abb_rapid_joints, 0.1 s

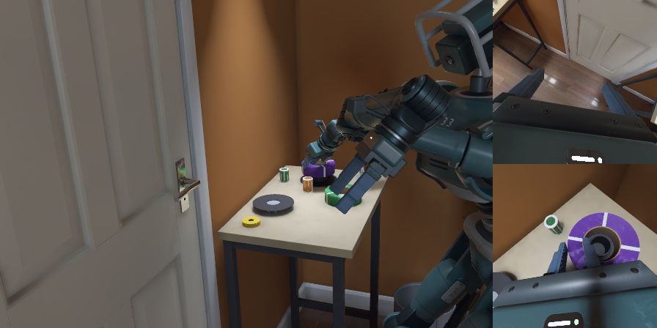R joints 104 98 -123 115 -147 64 88, 394 -578 81, 43 -54 -72, -78 -62 0, 30. L joints 105 -19 66 117 -73 -109 84, 417 440 372, 66 8 -75, -4 -99 -14, 110. Torso joints 365. Base. Camera 530 1272 719, 5 -95 -32, -100 -3 -6
T_ROB_R: MoveAbsJ [103.8,98.0,-123.3,114.6,-146.5,64.1,87.9], vmax, fine, tool0;
T_ROB_R: g_MoveTo 29.8;
T_ROB_L: MoveAbsJ [105.3,-18.9,66.3,116.8,-73.0,-108.6,84.0], vmax, fine, tool0;
T_ROB_L: g_MoveTo 110.0;
Set_torso [364.8];
Set_base [0.0,0.0,0.0];

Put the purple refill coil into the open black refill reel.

T_ROB_R: MoveAbsJ [103.2,97.4,-124.0,114.4,-147.4,63.7,89.2], vmax, fine, tool0;
T_ROB_R: g_MoveTo 0.0;
T_ROB_L: MoveAbsJ [105.3,-18.9,66.3,116.8,-72.9,-108.6,84.0], vmax, fine, tool0;
Set_base [0.0,0.1,0.0];
